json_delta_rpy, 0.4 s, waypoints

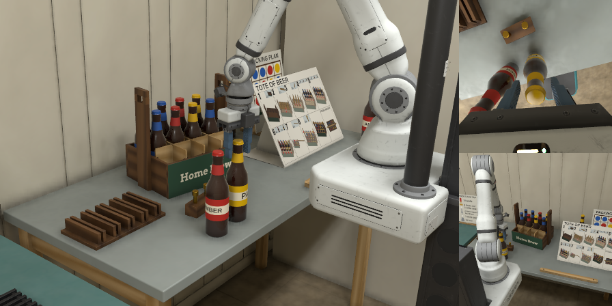R 408 158 201, 0 0 -100, -14 -99 0, 55. Base. Camera -482 1273 733, 59 -72 -35, -77 -64 2

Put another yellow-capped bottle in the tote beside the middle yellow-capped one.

{"arm": {"position": {"x": 0.1, "y": 0.0, "z": -0.3}, "grip": 0.14}, "base": {"forward": 0.1, "left": 0.0, "turn_left": 0.0}}
